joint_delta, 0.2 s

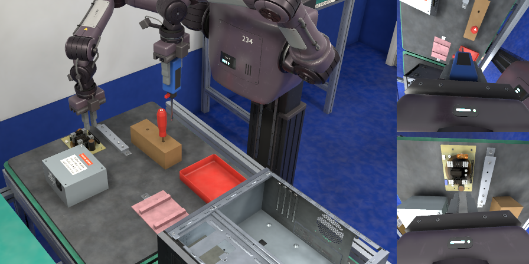R joints 104 72 -118 105 -75 0 34, 427 -377 104, 0 0 -100, -100 3 0, 17. L joints 142 0 -97 103 -69 48 118, 318 -94 367, 2 1 -100, -99 -16 -2, 42. Torso joints 745. Base. Camera 1237 866 1183, -58 -54 -61, -69 72 2

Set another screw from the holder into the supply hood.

R483585484538514459412500 L501502499500499501498490 B500500500
